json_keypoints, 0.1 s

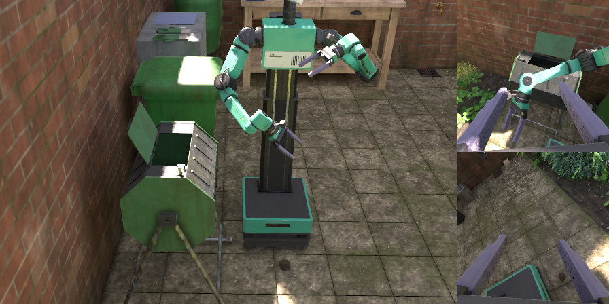R 444 28 846, 4 75 -66, 78 -44 -45, 80. L 355 58 1206, 27 -85 -45, -92 -36 14, 80. Camera 2417 -264 2020, -86 -1 -52, -1 100 1
{"right": {"points": [438.3, -61.4, 926.1, 404.8, 50.4, 868.8, 482.6, 6.0, 824.2]}, "left": {"points": [323.3, 160.6, 1260.2, 309.5, 40.1, 1213.5, 401.5, 76.5, 1199.3]}}

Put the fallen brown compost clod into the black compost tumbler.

{"right": {"points": [421.8, -44.9, 884.5, 376.6, 53.2, 812.2, 458.9, 11.6, 773.4]}, "left": {"points": [323.1, 160.6, 1260.1, 309.3, 40.1, 1213.4, 401.4, 76.4, 1199.3]}}
